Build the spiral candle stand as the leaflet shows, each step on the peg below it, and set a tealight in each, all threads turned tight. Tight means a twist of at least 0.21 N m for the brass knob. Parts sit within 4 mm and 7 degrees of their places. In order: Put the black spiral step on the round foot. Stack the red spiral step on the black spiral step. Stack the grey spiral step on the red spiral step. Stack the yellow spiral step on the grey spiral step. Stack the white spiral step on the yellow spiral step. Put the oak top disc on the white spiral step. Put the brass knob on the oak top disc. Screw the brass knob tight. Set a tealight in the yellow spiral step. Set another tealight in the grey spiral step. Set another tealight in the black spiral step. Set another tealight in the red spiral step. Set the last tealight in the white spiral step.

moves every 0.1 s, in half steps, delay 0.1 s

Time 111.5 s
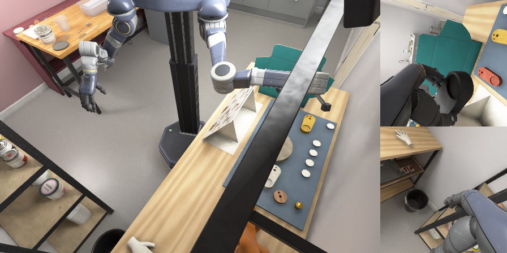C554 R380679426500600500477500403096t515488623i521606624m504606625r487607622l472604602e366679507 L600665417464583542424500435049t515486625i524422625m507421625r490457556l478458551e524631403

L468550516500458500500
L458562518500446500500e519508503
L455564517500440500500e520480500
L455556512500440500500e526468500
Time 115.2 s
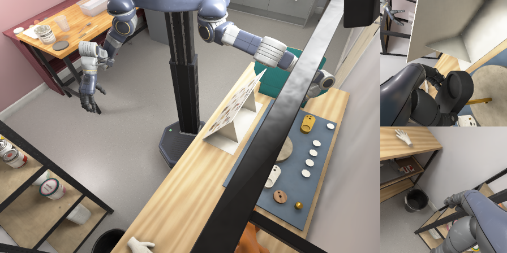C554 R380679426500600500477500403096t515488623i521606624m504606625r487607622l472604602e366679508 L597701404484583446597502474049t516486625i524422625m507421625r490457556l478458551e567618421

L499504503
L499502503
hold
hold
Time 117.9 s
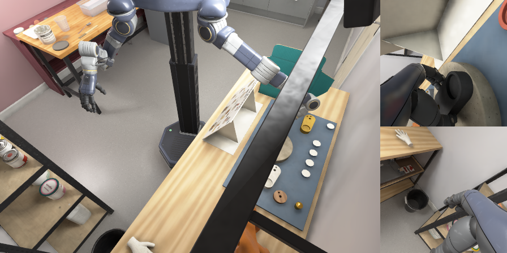C554 R380679426500600500477500403096t515488623i521606624m504606625r487607622l472604602e366679507 L597735405484583446597501474054t515488624i524420625m507419626r490457556l478458551e571647430

Lt500505500i500495500m500495500r500502504l500501501
Lt500503500i500498500m500498500l501502505
L499496503t500503500i500497500m500498500r500502507l500501504
L500486504r500500504l500501503
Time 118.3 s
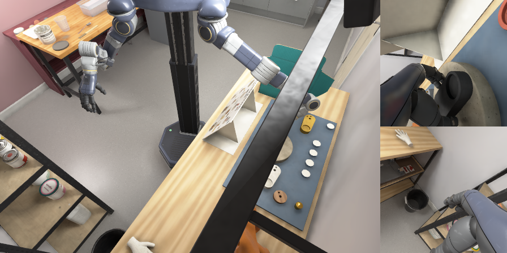C554 R380679426500600500477500403096t515488623i521606624m504606625r487607622l472604602e366679507 L597735405484583446597502474063t515492624i524415625m507414626r490459559l479460554e571647430

L500474511502502499500t500502500i500497500m500497500r500500503l500500502
L508466534512506497500r500500502
L516468558523510493500r500500502l500500502
L522484584530516489500r500500502
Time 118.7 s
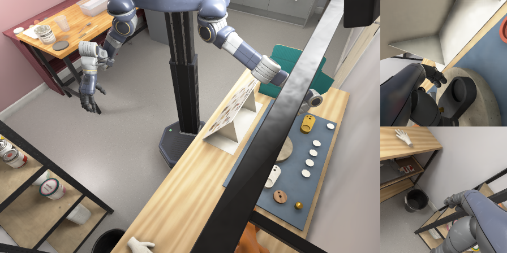C554 R380679426500600500477500403096t515488623i521606624m504606625r487607622l472604602e366679507 L598730410484586451596501472067t515494624i524412625m507412626r490459564l478460557e570643428

L527498599536520487500l500500502e495502498
L528506608539520484500r500501501l501500501e494508496
L530508607538520482500r500501501l501500501e489514494
L527510606537520480500e484524492
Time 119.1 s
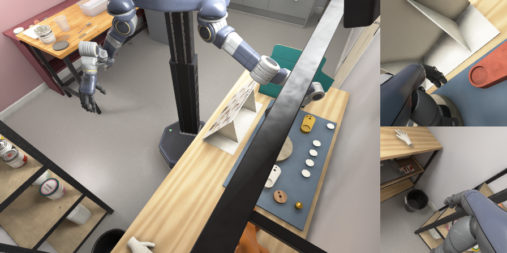C554 R380679427500600500477500403096t515488623i521606624m504606625r487607622l472604602e366679507 L605730432489597478591500459068t515494624i524412625m507412626r490459566l479460559e568643426

L526508602535518481500e480526493
L520506583528516484500e482524494
L513504557519512488500e487516495
L507502532510506494500
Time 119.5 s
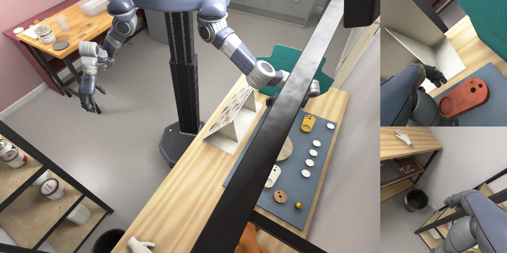C554 R380679426500600500477500403096t515488623i521606624m504606625r487607622l472604602e366679507 L611732452501600501585500447068t515494624i524412625m507412626r490460566l479460559e565648425

hold
L499500503502500499500
L498500501
hold
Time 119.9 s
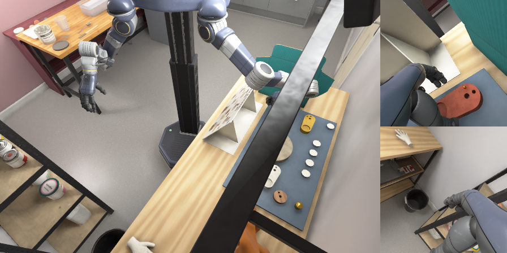C554 R380679426500600500477500403096t515488623i521606624m504606625r487607622l472604602e366679507 L611732455503600505584500446068t515494624i524412625m507412626r490460566l479460559e564649425

hold
hold
L499500503
L499502503
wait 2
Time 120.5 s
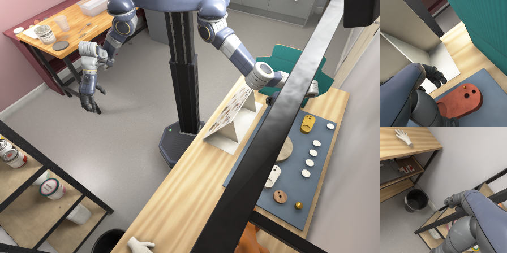C554 R380679426500600500477500403096t515488623i521606624m504606625r487607622l472604602e366679507 L611732455503600505584500446068t515494624i524412625m507412626r490460566l479460559e564649425

hold
L498508501
L500518500
L501528502
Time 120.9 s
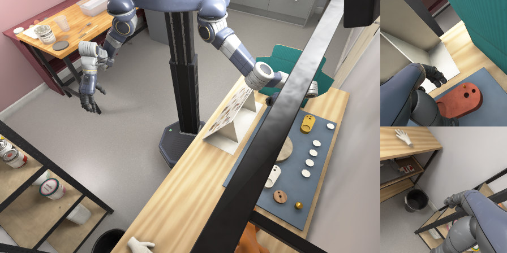C554 R380679426500600500477500403096t515488623i521606624m504606625r487607622l472604602e366679507 L611734455503600505584500446068t515494624i524412625m507412626r490460566l479460559e564650425

L501532502
L501532502
L501528502
L499522503
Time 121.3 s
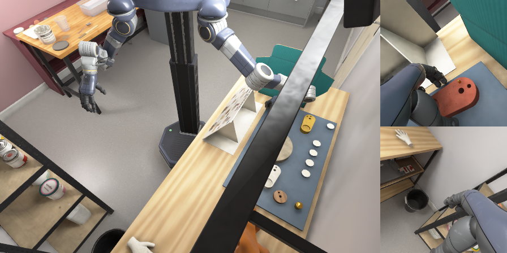C554 R380679426500600500477500403096t515488623i521606624m504606625r487607622l472604602e366679507 L612741455503600505584500446068t515494624i524412625m507412626r490460566l479460559e566654429

L499514503
hold
L499500503
Lt500495500i500504500m500504500
Li500505500m500505500
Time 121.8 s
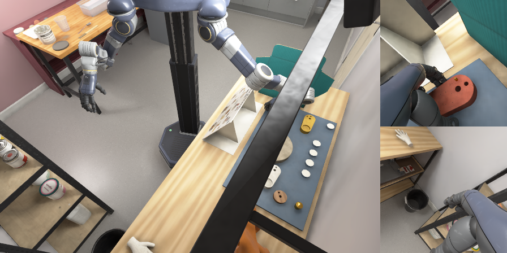C554 R380679426500600500477500403096t515488623i521606624m504606625r487607622l472604602e366679507 L612744455503600505584500446068t515494624i524412625m507412626r490460566l479460559e566656431

Lt500495500i500505500m500505500
Lt500495500i500505500m500505500
Li500505500m500505500
Lt500496500i499500500m500506500
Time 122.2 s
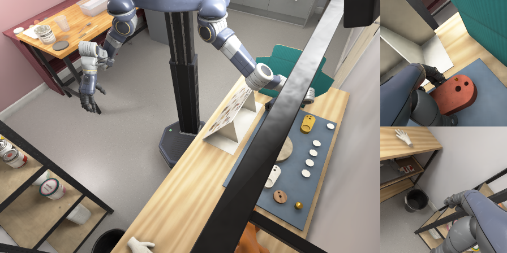C554 R380679426500600500477500403096t515488623i521606624m504606625r487607622l472604602e366679507 L612744455503600505584500446056t515489624i524417625m507417626r490460566l479460559e566656431

Lt500496500i500499500m499500500
Lt501494500i500504500m499503499
Lt501482497i500510499m499509497r500500497l500500498
Lt502472494i499516498m500516496
Lt502470493i498516498m500517496r500500497l501500497
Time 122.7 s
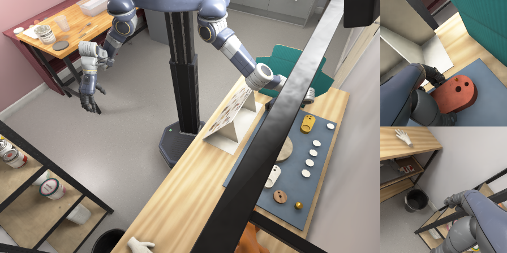C554 R380679426500600500477500403096t515488623i521606624m504606625r487607622l472604602e366679507 L612744455503600505584500446052t515486624i524419625m506419626r490460566l479460559e566656431

Lt502469492i498518497m500518495r500500497
Lr500500497l501500498
Lr500500497l500500498
Lr500500497l500500498
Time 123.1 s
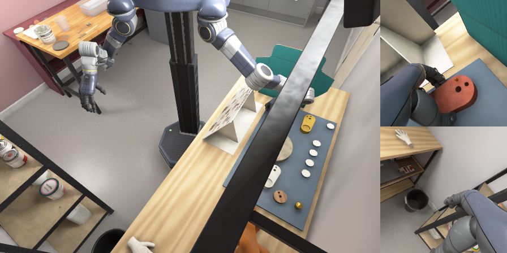C554 R380679426500600500477500403096t515488623i521606624m504606625r487607622l472604602e366679507 L612744455503600505584500446049t515484624i523420625m507421625r490460561l479460556e566656431

hold
Lr500499497l500499498
hold
hold
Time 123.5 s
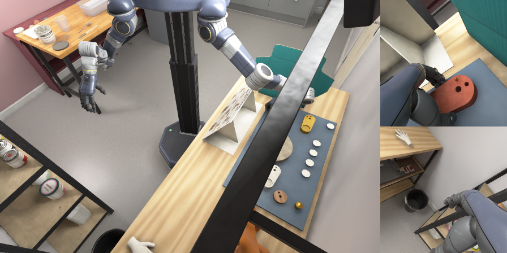C554 R380679426500600500477500403096t515488623i521606624m504606625r487607622l472604602e366679507 L612744455503600505584500446049t515484624i523420625m507421625r491460558l479460553e566656431

Lm499517496r499499499l500499499
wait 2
L500484500r500498499
L500466500
L497438497499506498500e481464460
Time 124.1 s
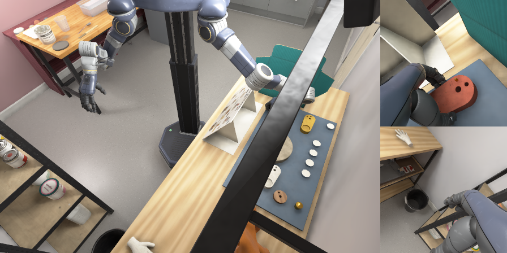C554 R380679426500600500477500403096t515488623i521606624m504606625r487607622l472604602e366679507 L612743455503600505584500446049t515484624i523420625m506421625r490458556l478458551e566655430

L494412490500514500500e469452448
L491396478500522500500e459450444
L489390470500530500500e450448443
L488388466500534500500
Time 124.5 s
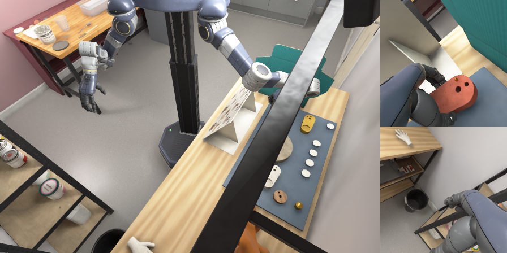C554 R380679426500600500477500403096t515488623i521606624m504606625r487607622l472604602e366679507 L611723451504600503576499435049t515484624i523420625m506421625r490457556l478458551e560646420

L486388462500536500500
L485390459503540501500e433454459
L482394453503544501500e431454464
L482408447500550500500e424458469
